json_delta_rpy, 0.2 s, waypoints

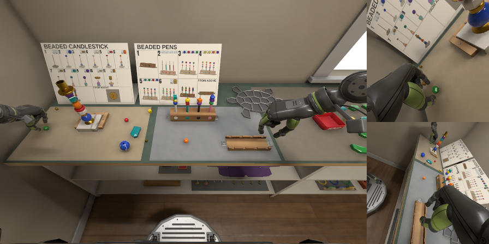R 381 -279 173, -1 0 -100, 35 94 0, 16, tips 15 25 124, 15 69 125, 7 43 74, -10 40 66, -21 39 59. L 520 645 41, 2 23 -97, -100 5 -1, 18, tips 15 -24 124, 15 -70 126, 6 -44 74, -10 -40 66, -22 -39 60. Base. Head 0 50. Camera 99 1 565, 64 0 -77, 0 -100 0

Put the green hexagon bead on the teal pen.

{"right": {"position": {"x": 0.1, "y": 0.1, "z": 0.0}, "thumb": {"thumb_x": -0.1, "thumb_y": -0.4, "thumb_z": 0.5}, "index": {"index_x": -0.4, "index_y": 0.3, "index_z": 0.5}, "middle": {"middle_x": -0.1, "middle_y": 0.0, "middle_z": 0.0}, "ring": {"ring_x": -0.1, "ring_y": 0.8, "ring_z": -0.2}, "little": {"little_x": 0.3, "little_y": 0.0, "little_z": -0.7}}, "left": {"position": {"x": -0.1, "y": -1.5, "z": 0.5}, "grip": 0.18, "thumb": {"thumb_x": 0.1, "thumb_y": -0.4, "thumb_z": 0.0}, "index": {"index_x": -0.2, "index_y": 0.1, "index_z": 0.0}, "middle": {"middle_x": -0.3, "middle_y": 0.6, "middle_z": -0.7}, "ring": {"ring_x": -0.1, "ring_y": -0.2, "ring_z": -0.4}, "little": {"little_x": 0.3, "little_y": 0.0, "little_z": 0.1}}}
